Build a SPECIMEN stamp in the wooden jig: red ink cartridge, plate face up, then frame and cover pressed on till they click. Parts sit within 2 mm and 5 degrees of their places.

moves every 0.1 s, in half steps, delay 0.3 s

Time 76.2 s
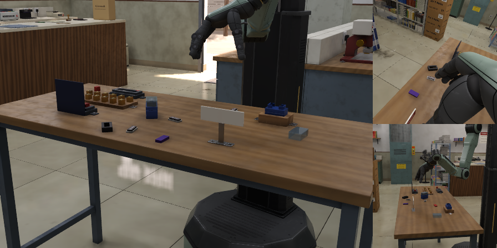C517 R522538547486592465407500537115t519487648i527625649m505626650r484626645e560527635

hold
Rm500498500
Ri497500500m500477498r500488501
Ri495500500m501448482r500451492
Ri493500499m502435455r502430465
Rm502452449r503439437
Rm502479463r504471444
Rm501495485
Rm501498492r500500491
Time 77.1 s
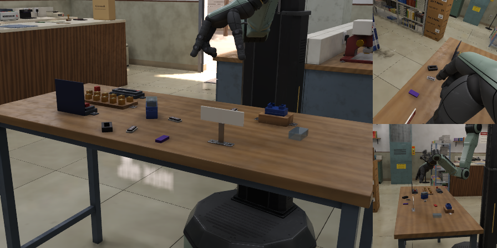C517 R522538547486592464407500537083t519487648i521622650m507558610r485555612e560527635

Rm500500494
B495500496
B484500486
B470501473
R503496508 B460501464
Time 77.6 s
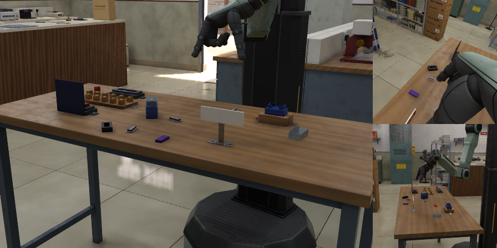C517 R522538547486592465407500537081t520487647i520621650m508553590r487548580e560527636

B456501462
B460501465
B470501473
B485500487
R497504492
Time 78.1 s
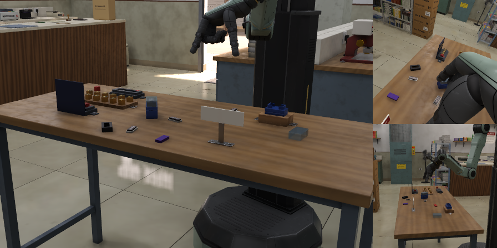C517 R520537570481592466412500548081t520487647i520621650m508553589r487548580e568527652

hold
hold
R501498503
hold
hold
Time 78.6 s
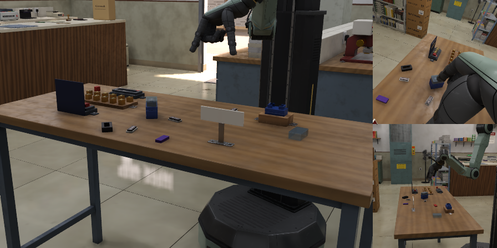C517 R519538573481592467414500550081t520487647i520621650m508553589r487548580e570527655

hold
hold
R500506500
R502516501e500518500
R502530501e501536498
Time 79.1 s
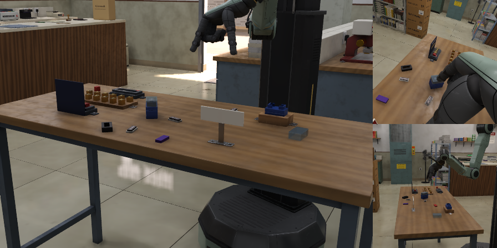C517 R520538573481592467414500550081t520487647i520621650m508553589r487548580e570527655

R500544500e500544500
R498554499e500544504
R498552499e500544504
R499542502e500542500
R501538503e500542500
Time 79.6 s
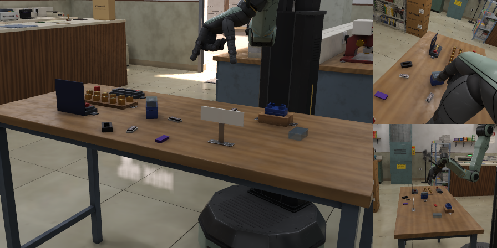C517 R520548573481592467414500550081t520487647i520621650m508553589r487548580e570536656

R500540500e500542500
R500542500e500542500
R500542500e500542500
R500538500e499540497
R500526500e499538493
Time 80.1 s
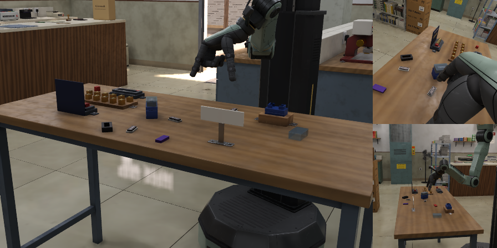C517 R520560573481592467414500550081t520487647i520621650m508553589r487548580e570548656

R500510500
hold
hold
hold
hold
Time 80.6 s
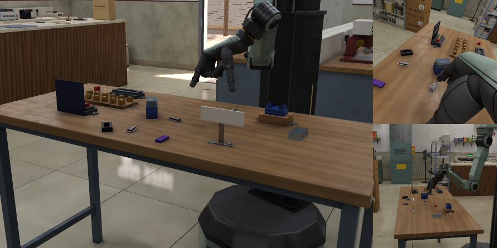C517 R520565573481592467414500550081t520487647i520621650m508553589r487548580e570555655

R500502500500496500500t500501500i500499500
R501502503503492499500t500504501i500496500
R500502504504486500500t500508501i500494500
R500502506504478500500t500510501i500494499
R501502509505472498500t500511500
